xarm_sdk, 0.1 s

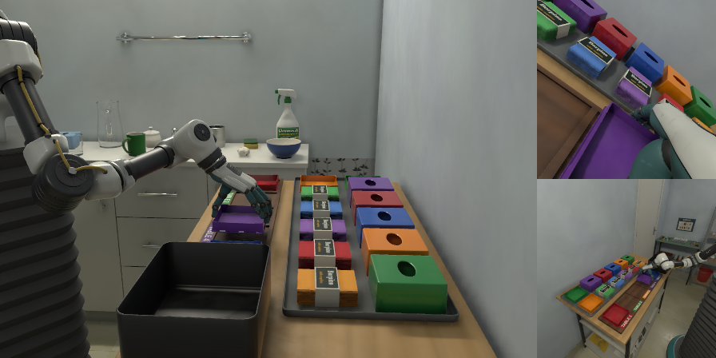R 404 -473 62, 2 1 -100, 65 -76 0, 96, tips 15 -19 119, 21 111 121, 4 110 123, -13 109 121, -28 102 104. Base. Camera -365 -1343 486, 68 68 -28, 71 -71 -1
arm.set_servo_cartesian([404.3, -473.3, 62.1, 179.8, -1.3, 40.5])
arm.set_gripper_position(850)
arm.move_thumb(15.4, -19.5, 118.8)
arm.move_index(20.9, 111.0, 121.4)
arm.move_middle(4.4, 109.7, 123.1)
arm.move_ring(-12.6, 109.4, 120.6)
arm.move_little(-28.1, 101.8, 103.7)
base.move(0.0, 0.0, 0.0)

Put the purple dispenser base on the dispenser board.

arm.set_servo_cartesian([404.8, -473.3, 39.6, 179.5, -1.6, 40.6])
arm.move_thumb(13.4, -13.0, 120.0)
arm.move_index(21.0, 102.3, 124.8)
arm.move_middle(4.8, 106.2, 123.6)
arm.move_ring(-12.3, 104.1, 122.2)
arm.move_little(-28.4, 103.0, 102.9)
base.move(0.2, 0.0, 0.0)
